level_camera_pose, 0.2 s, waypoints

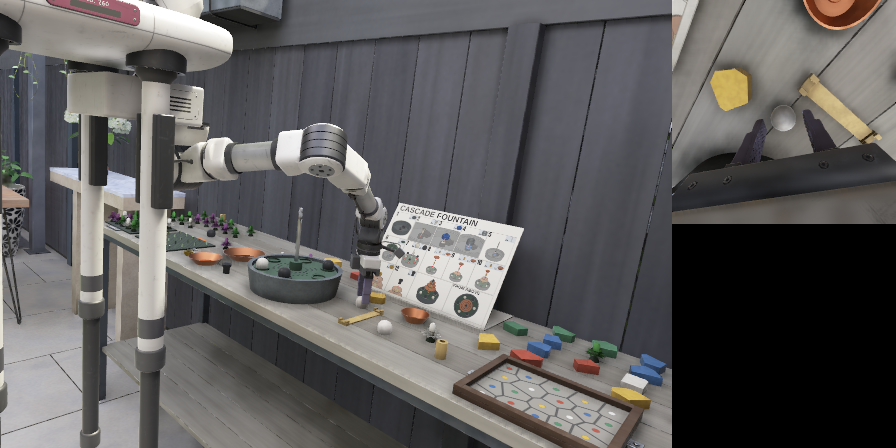R 120 412 1251, 0 100 1, 15 1 -99, 52. Base. Camera 446, 2 17 98, 99 -11 0
R530603563500600501515501401052 B500500500

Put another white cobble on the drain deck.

R530606563500600501515501401052
